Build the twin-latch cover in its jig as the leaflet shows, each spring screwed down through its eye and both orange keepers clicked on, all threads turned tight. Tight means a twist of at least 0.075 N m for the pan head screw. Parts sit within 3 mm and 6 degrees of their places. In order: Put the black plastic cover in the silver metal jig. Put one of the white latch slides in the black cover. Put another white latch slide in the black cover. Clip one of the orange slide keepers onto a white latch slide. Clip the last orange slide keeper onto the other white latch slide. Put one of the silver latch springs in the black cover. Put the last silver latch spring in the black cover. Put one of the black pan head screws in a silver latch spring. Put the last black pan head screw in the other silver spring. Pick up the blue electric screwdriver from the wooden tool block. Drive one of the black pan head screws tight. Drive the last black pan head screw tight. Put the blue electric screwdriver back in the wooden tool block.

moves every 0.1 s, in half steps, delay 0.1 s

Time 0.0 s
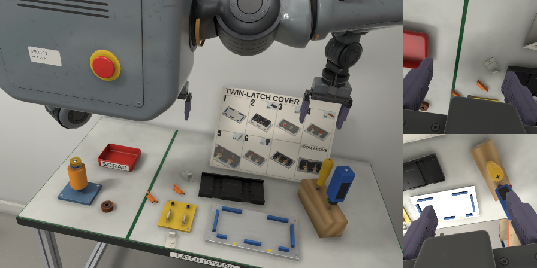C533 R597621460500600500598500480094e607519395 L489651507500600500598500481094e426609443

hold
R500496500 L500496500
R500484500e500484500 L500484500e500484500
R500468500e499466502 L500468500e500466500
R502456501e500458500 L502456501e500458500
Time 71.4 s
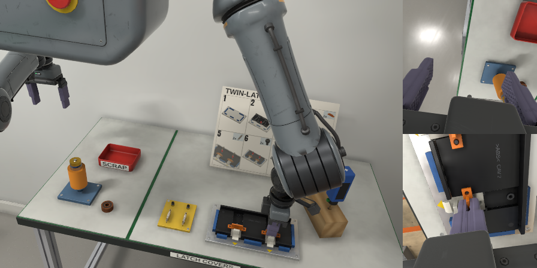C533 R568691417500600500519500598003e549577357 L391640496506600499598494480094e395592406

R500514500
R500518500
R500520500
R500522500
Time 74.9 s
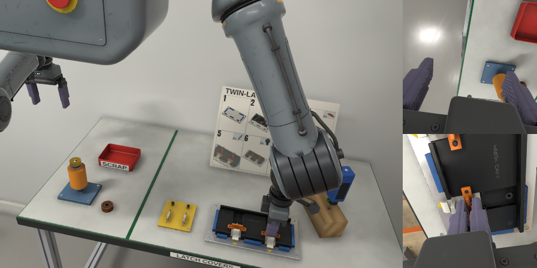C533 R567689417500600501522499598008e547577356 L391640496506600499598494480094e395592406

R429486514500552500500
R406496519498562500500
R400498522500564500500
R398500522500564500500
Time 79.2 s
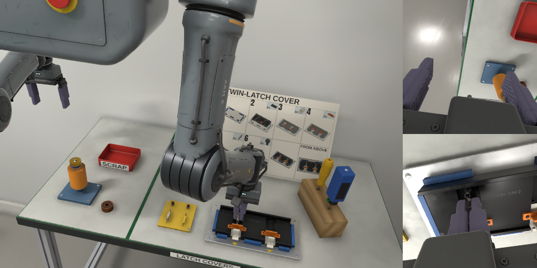C533 R545690431500600500598500480007e505589364 L391640496506600499598494480094e395592406

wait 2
R500504500
R500508500
R500508502
R500508500
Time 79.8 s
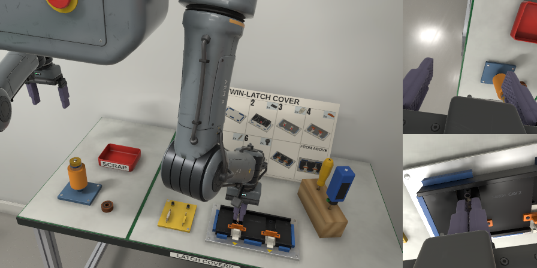C533 R545691431500600500598500480007e506589365 L391640496506600499598494480094e395592406

R500506500
R500506500
hold
R500502500
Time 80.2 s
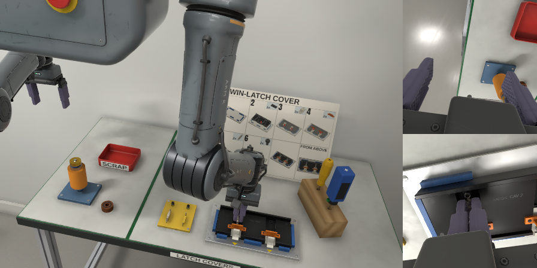C533 R545693431500600500598500480007e506589365 L391640496506600499598494480094e395592406

hold
hold
R500500500500500500512
hold
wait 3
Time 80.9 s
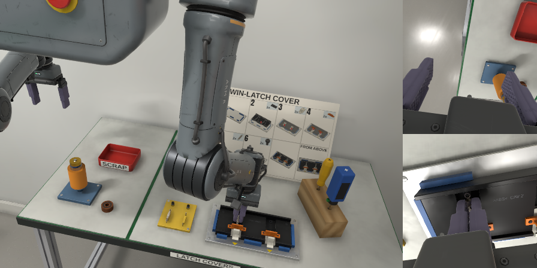C533 R545693431500600500598500480009e506589365 L391640496506600499598494480094e395592406

hold
hold
hold
R500480500
R494460501
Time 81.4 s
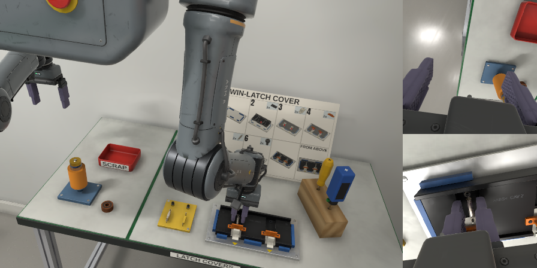C533 R545692431500600500598500480019e506589365 L391640496506600499598494480094e395592406

R460466502
R423480501
R403492503
R401498504
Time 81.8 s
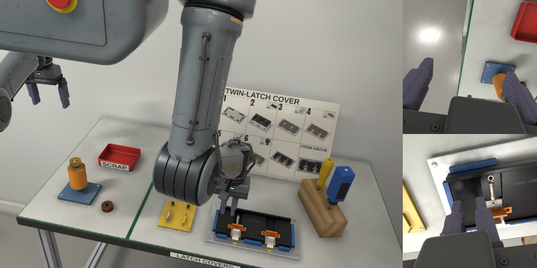C533 R533686431500600500598500480019e502587360 L391640496506600499598494480094e395592406

R401500504
R398500502
R397502504e495498495
R401504504
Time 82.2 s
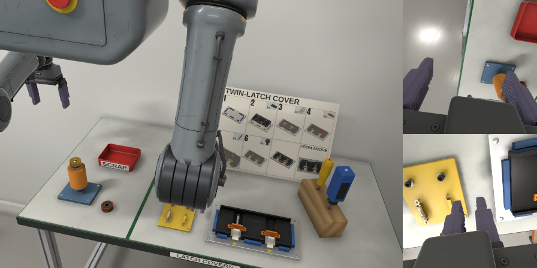C533 R511686432501600500598499480019e502585355 L391640496506600499598494480094e395592406

R409514504
R427526502
R455532501
R484532501
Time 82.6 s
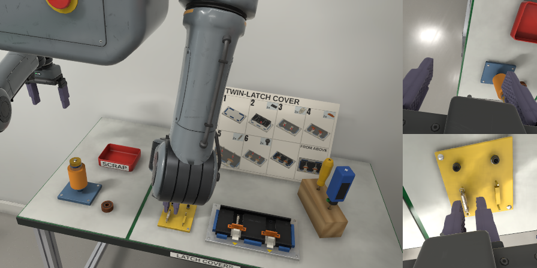C533 R493690433501600500598499480019e501586357 L391640496506600499598494480094e395592406

R500522500
R500512500
hold
hold
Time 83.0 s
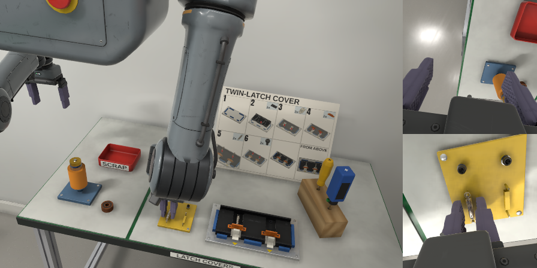C533 R492694433500600500598500480019e499587360 L391640496506600499598494480094e395592406

hold
hold
R500500500500500500482
hold
R502500502
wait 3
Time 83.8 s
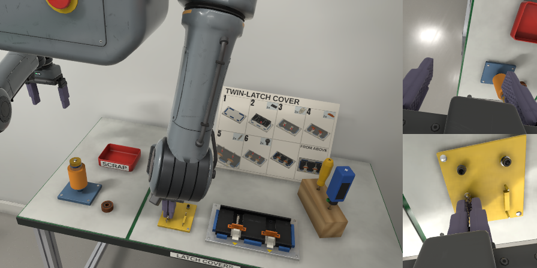C533 R492694433500600500598500480007e499587360 L391640496506600499598494480094e395592406

hold
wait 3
R500488500
R504472499
R524458497
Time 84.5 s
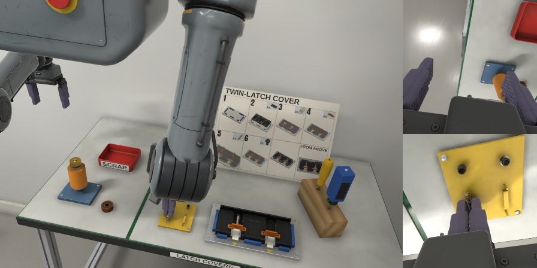C533 R492692433500600500598500480007e499587360 L391640496506600499598494480094e395592406

R550452496
R578468493
R596488491
R602498492
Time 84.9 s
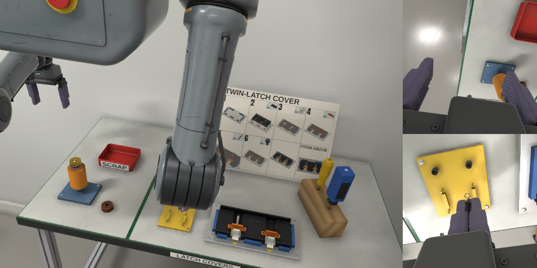C533 R505684432500600500598500481007e502584354 L391640496506600499598494480094e395592406

R607500493
R606500491
R604500491
R604500491
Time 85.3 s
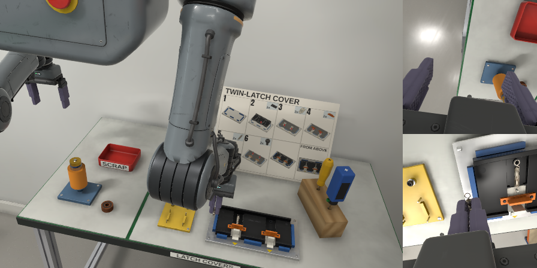C533 R529684430500600500598500480007e500585355 L391640496506600499598494480094e395592406

R606500491
R606500489
R604500491
R602504492
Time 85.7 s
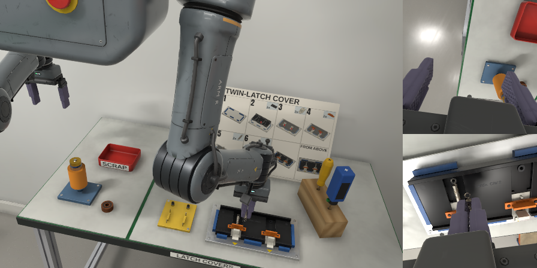C533 R552684427500600500598500480007e502588363 L391640496506600499598494480094e395592406

R595508493
R562518496
R528526498
R508524498
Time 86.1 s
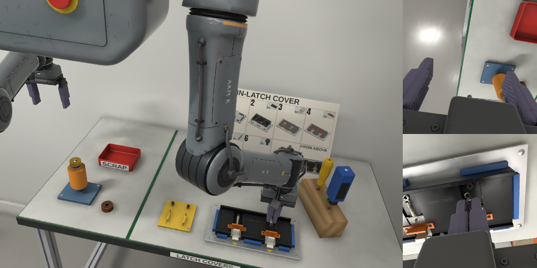C533 R569687426500600500598500480007e511591371 L391640496506600499598494480094e395592406

R500514500
R500506500
hold
hold
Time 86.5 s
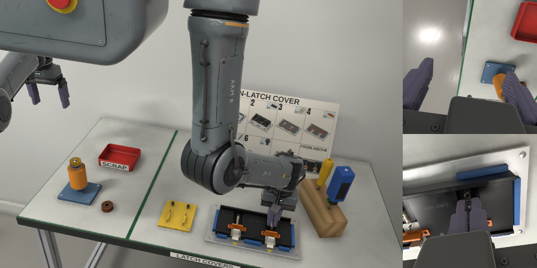C533 R570690426500600500598500480007e514591372 L391640496506600499598494480094e395592406

hold
R498504488
R496506478
R495508483
R497508496
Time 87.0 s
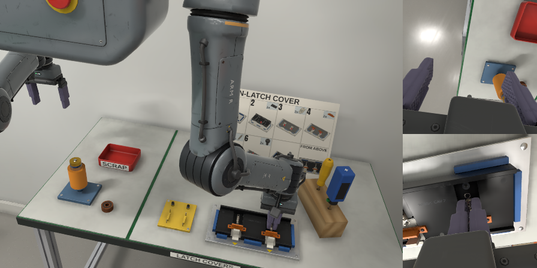C533 R569691424501600501598500481007e513591370 L391640496506600499598494480094e395592406

R498508502
R500508508
R500510510
R500510510
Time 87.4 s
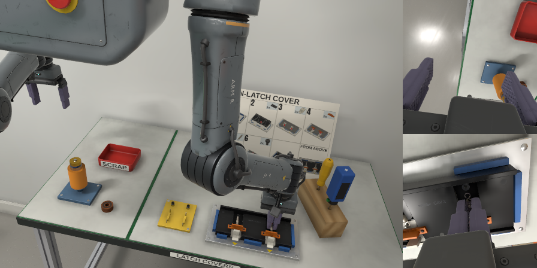C533 R569691424500600499598500480007e514591371 L391641496506600499598494480094e395592406

R500510508
R500510510
hold
hold
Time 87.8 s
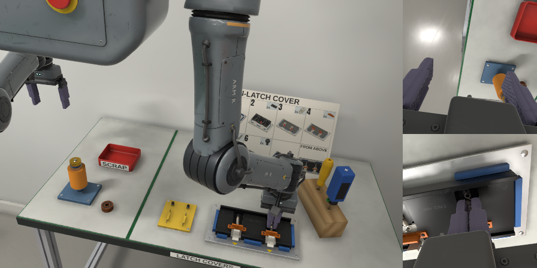C533 R570692426500600500598500480007e515591372 L391641496506600499598494480094e395592406

hold
hold
hold
R498492500
R500486500
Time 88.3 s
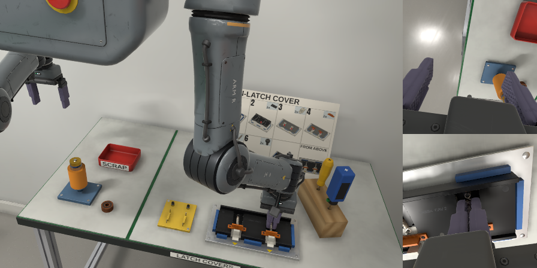C533 R570693426500600500598500480007e515591372 L391640496506600499598494480094e395592406

R500488498
R500492500
hold
hold
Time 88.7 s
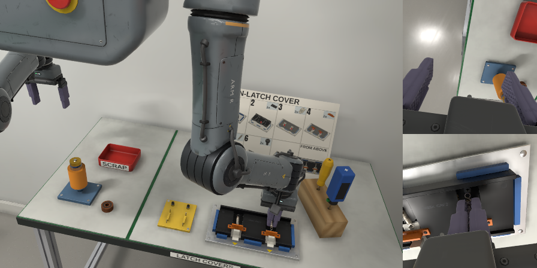C533 R569690426500600500598500480007e514591371 L391640496506600499598494480094e395592406

hold
R498504488
R496508478
R496508482
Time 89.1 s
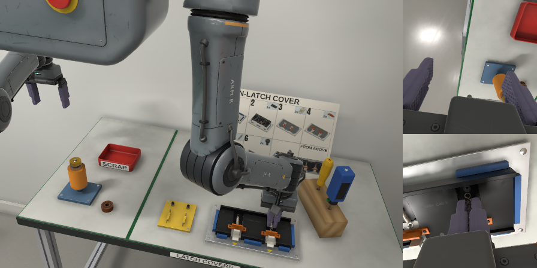C533 R569690425500600500598500480007e514591371 L391640496506600499598494480094e395592406

R499508494
R500508500
R501504506
R502506508
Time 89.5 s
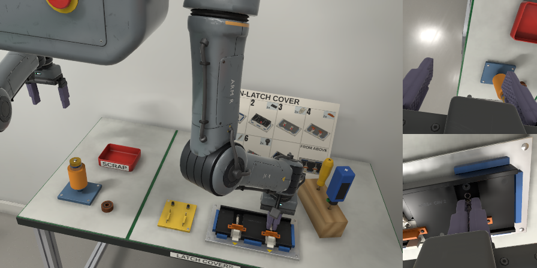C533 R569691424500600500598500480007e514591370 L391640496506600499598494480094e395592406

R502508508
R502508510
R500508510
hold
